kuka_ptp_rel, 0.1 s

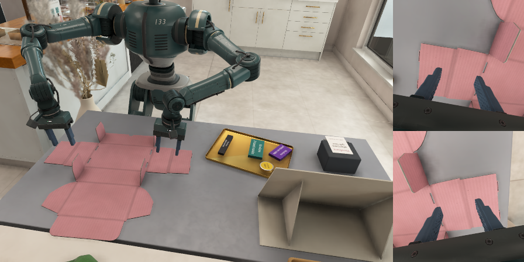R joints 90 35 -112 78 -79 65 -149, 532 -194 85, -1 12 -99, 15 -98 -12, 60. L joints 80 47 -97 97 -96 70 -120, 471 198 83, 2 -12 -99, 16 -98 12, 60. Torso joints 411. Base. Camera 1240 472 720, -81 -18 -56, -23 97 3

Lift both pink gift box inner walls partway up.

R: PTP_REL {A1 -0.42, A2 2.76, A3 -0.63, A4 1.67, A5 -1.38, A6 -0.77, A7 -0.97}
L: PTP_REL {A1 -0.78, A2 2.78, A3 -0.75, A4 2.20, A5 -1.40, A6 -0.51, A7 -0.20}
